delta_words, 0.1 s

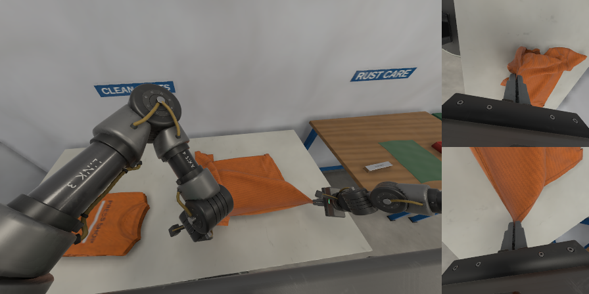R 437 699 287, -11 93 36, 8 -35 93, 2. L -52 606 186, 2 95 30, -12 -29 95, 3. Base. Head -6 48. Camera 828, 0 74 67, 100 0 0

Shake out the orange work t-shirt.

R right 1 down 11 near 11 tipnear 2 tipright 1 close 2 L right 1 down 13 near 15 tipnear 2 open 1 B500500500 E500500
